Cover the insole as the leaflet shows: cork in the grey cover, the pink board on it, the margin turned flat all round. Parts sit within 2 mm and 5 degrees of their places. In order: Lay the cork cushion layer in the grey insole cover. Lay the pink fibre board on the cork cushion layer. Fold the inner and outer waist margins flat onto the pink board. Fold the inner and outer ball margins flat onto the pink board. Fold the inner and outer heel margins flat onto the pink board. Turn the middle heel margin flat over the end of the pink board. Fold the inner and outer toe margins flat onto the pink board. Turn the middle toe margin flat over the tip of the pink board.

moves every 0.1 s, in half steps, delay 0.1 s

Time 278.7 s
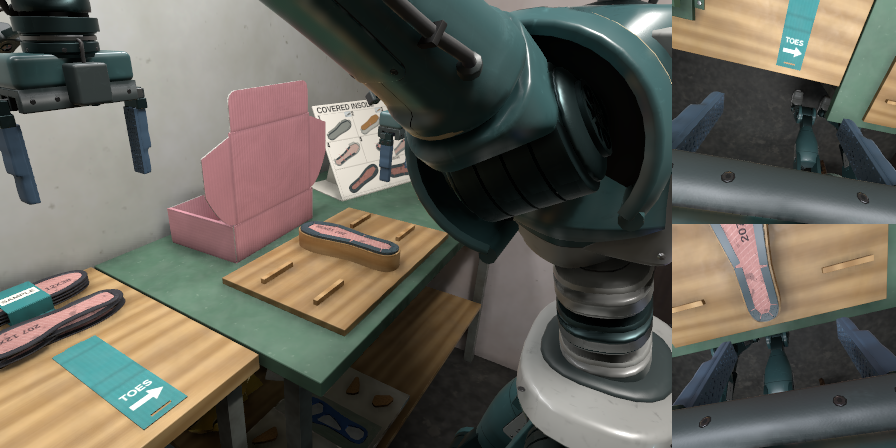C524 R531568471498600501557500582106e599521503 L430542365500600500556500583110e471478302

R540476484
R520488492
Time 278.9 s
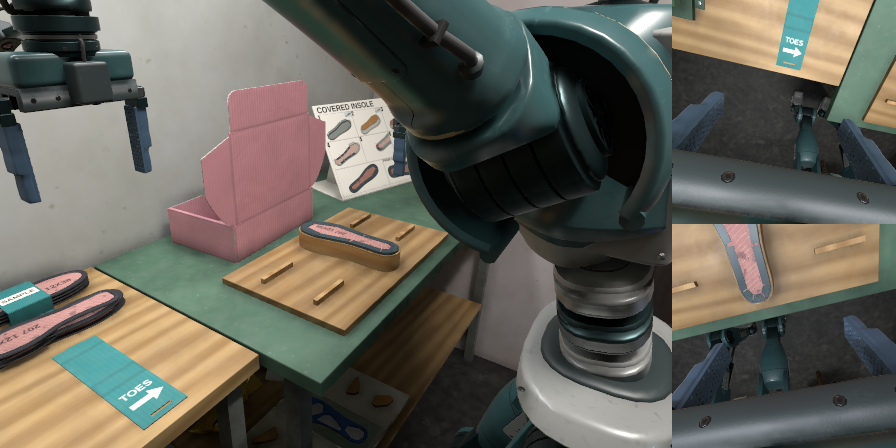C524 R535565470499600501557500582110e601520503 L430542365500600500556500583110e471478302

R506496497499500499500
hold
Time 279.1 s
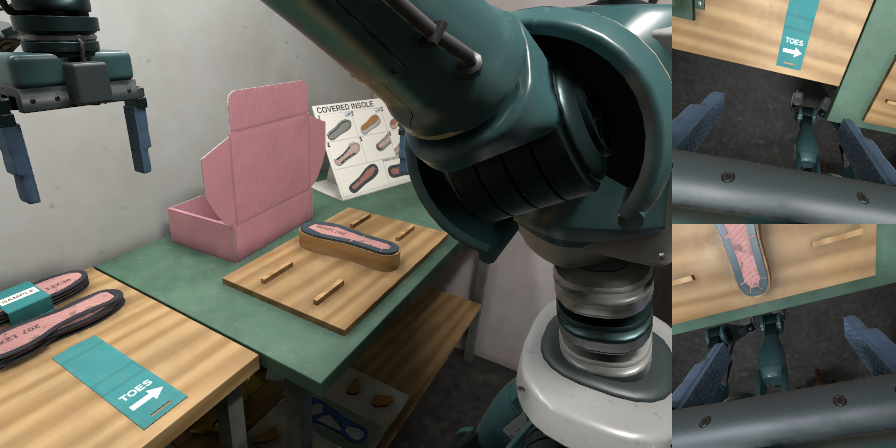C524 R536564469500600500557500582110e603520503 L430542365500600500556500583110e471478302

hold
hold
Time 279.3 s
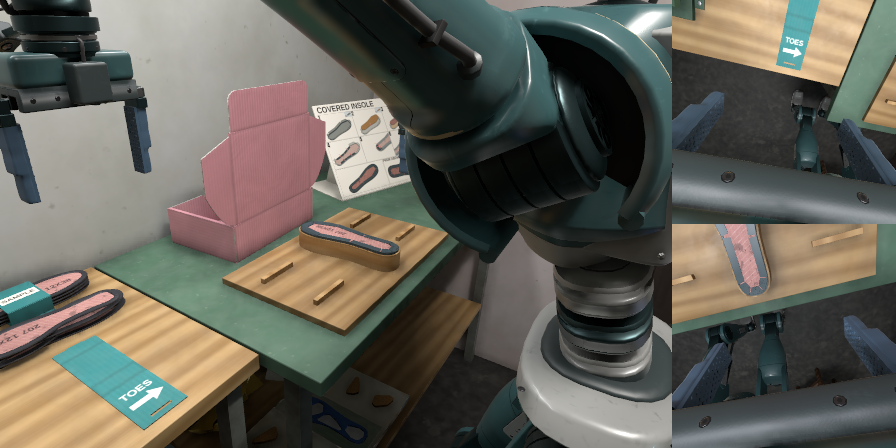C524 R536564469500600500557500582110e603520503 L430542365500600500556500583110e471478302

hold
hold
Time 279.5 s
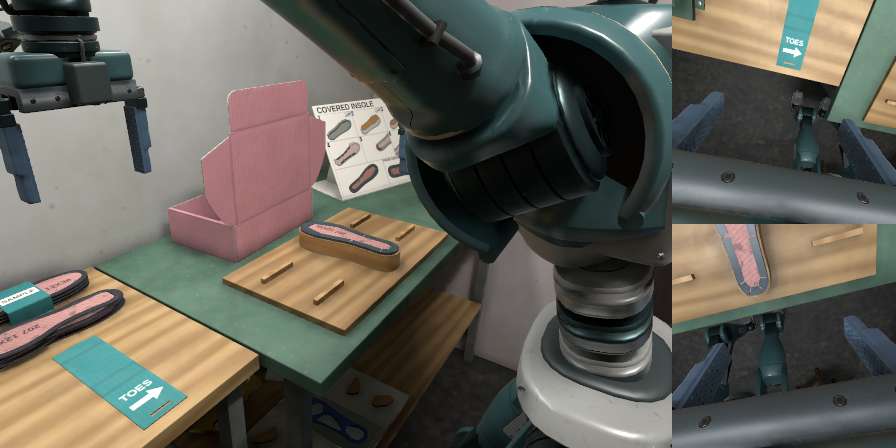C524 R536565469500600500557500582110e603520503 L430542365500600500556500583110e471478302

R500500500
hold
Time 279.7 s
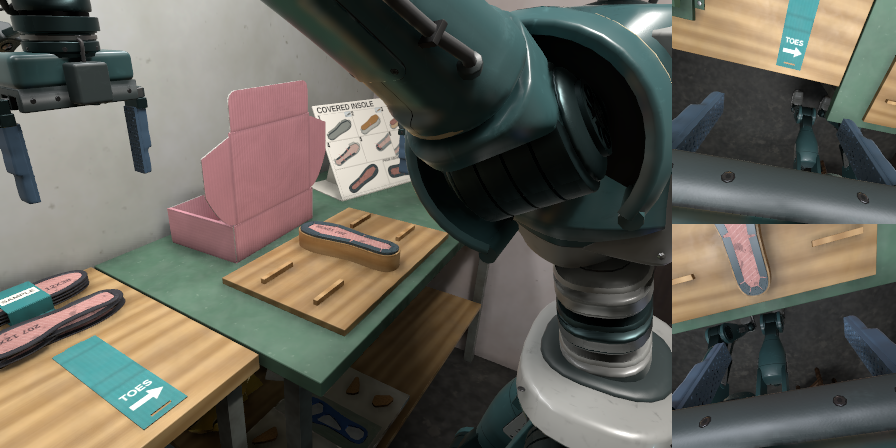C524 R536565469500600500557500582110e603520503 L430542365500600500556500583110e471478302

hold
hold
